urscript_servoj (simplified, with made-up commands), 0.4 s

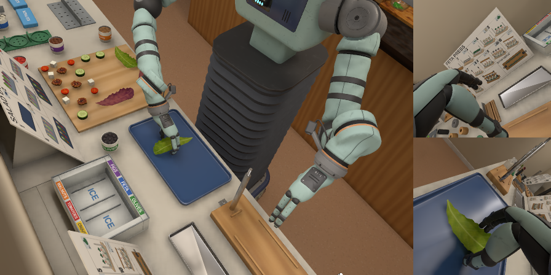R joints 47 29 -67 79 87 -50 -19, 430 -12 20, 0 0 -100, 18 98 0, 54, tips 12 6 105, 17 73 106, 3 73 105. L joints 34 27 24 102 73 -132 42, 506 403 286, 0 0 -100, -100 0 0, 81, tips 13 10 103, 18 -89 104, 3 -90 105. Torso joints 342. Base. Camera 963 445 908, -55 -34 -76, -68 71 17
right: servoj([0.8195, 0.5014, -1.1645, 1.3836, 1.5110, -0.8759, -0.3365])
right: rq_move(84)
right: set_thumb([0.012, 0.006, 0.105])
right: set_index([0.017, 0.073, 0.106])
right: set_middle([0.003, 0.073, 0.105])
left: servoj([0.5938, 0.4770, 0.4126, 1.7876, 1.2795, -2.3073, 0.7261])
left: rq_move(0)
left: set_thumb([0.013, 0.010, 0.103])
left: set_index([0.018, -0.089, 0.104])
left: set_middle([0.003, -0.090, 0.105])
set_torso([0.342])
set_base([0.000, 0.000, 0.0000])

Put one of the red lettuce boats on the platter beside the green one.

right: servoj([0.8345, 0.5212, -1.1622, 1.4238, 1.5117, -0.8955, -0.2960])
right: rq_move(74)
right: set_thumb([0.012, 0.004, 0.105])
right: set_index([0.017, 0.074, 0.105])
right: set_middle([0.003, 0.074, 0.105])
